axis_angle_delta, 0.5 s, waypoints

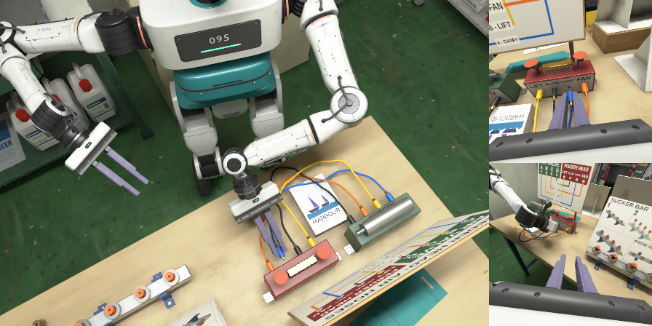R 402 -266 196, 59 59 -55, 71 -71 0, 24. L 592 41 50, 77 25 -59, 30 -95 -1, 13. Base. Camera 840 -25 1136, -42 2 -91, 20 98 -7

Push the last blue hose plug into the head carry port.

right position: 0.0 0.0 0.0
left position: 0.4 0.2 0.0; rotation: -0.53 0.62 -0.57 0.2; gripper: 0.0
base: 0.0 0.0 0.0
